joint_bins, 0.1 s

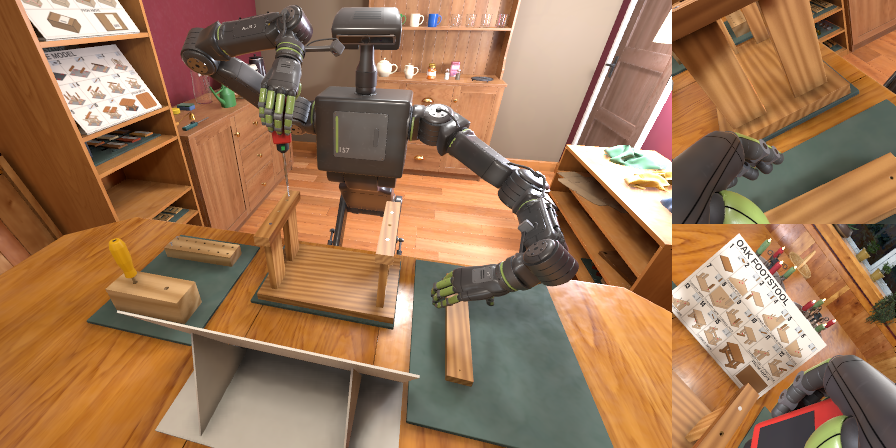R joints 141 41 -90 119 99 -91 65, 371 -121 1174, 9 -14 -99, 98 19 7, 35, tips 2 20 123, 22 67 125, 5 72 126, -13 77 122, -28 78 109. L joints 65 47 -58 60 108 -102 -73, 473 319 843, -28 2 -96, 3 100 1, 96, tips 15 12 123, 21 -106 124, 4 -106 126, -12 -106 121, -27 -101 104. Torso joints 347. Base. Camera 1055 164 1397, -81 -20 -56, -24 97 0

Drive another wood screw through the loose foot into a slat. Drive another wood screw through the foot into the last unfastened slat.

128 129 128 129 128 128 128 54 128 128 128 128 128 128 128 128 128 128 128 128 128 128 128 128 128 128 128 128 128 128 254 128 128 128 128 128 128 128 128 128 128 128 128 128 128 128 128 128 128 128
